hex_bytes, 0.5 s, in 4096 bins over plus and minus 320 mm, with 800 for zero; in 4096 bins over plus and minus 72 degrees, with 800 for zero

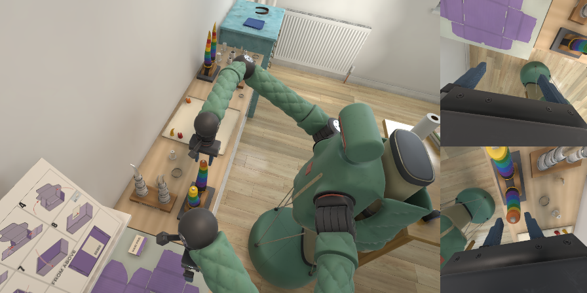R 16 825 601, 0 100 0, -96 0 27, 45. L 7 753 213, 0 100 0, 23 0 97, 110. Base. Camera 1102, 8 77 63, 100 -10 0

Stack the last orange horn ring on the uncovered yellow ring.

5A49288228047FF7588D67FF8047FE800800800000800800800
